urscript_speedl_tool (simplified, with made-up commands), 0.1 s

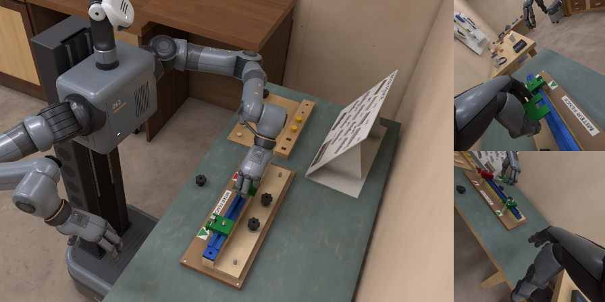R -271 997 664, 0 100 0, 100 0 -9, 96, tips 17 -13 122, 29 106 123, 6 107 125, -18 107 121. L 120 1039 914, 0 100 0, 42 0 91, 45, tips 17 -15 123, 26 -77 124, 6 -77 124, -14 -43 56. Camera 1179, 4 70 71, 100 -6 0

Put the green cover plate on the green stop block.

right: speedl(in_tool([0.000, 0.000, 0.000, 0.00, 0.00, 0.00]), a=5)
right: rq_move(0)
right: set_thumb([0.000, 0.000, 0.000])
right: set_index([0.000, 0.000, 0.000])
right: set_middle([0.000, 0.000, 0.000])
right: set_ring([0.000, 0.000, 0.000])
left: speedl(in_tool([0.042, -0.233, 0.005, 0.00, 0.00, 0.00]), a=5)
left: rq_move(173)
left: set_thumb([0.000, 0.000, 0.000])
left: set_index([0.000, 0.000, 0.000])
left: set_middle([0.000, 0.000, 0.000])
left: set_ring([0.000, 0.000, 0.000])
